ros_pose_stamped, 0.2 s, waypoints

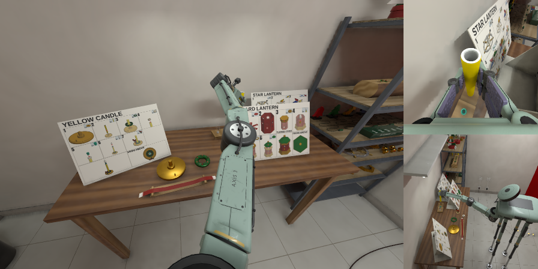R 1039 -243 1017, 50 -64 -59, -79 -61 0, 23. Base. Camera 244 0 1343, 81 0 -59, 0 -100 0
pose: {position: {x: 1.0394, y: -0.2431, z: 1.0174}, orientation: {x: 0.800, y: -0.392, z: 0.409, w: 0.198}}
gripper: {position: 0.0235}
base: {forward: 0.0000, left: 0.0000, turn_left: 0.000}

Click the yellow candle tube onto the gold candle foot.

pose: {position: {x: 1.0184, y: -0.2192, z: 1.0367}, orientation: {x: 0.813, y: -0.368, z: 0.410, w: 0.187}}
gripper: {position: 0.0000}
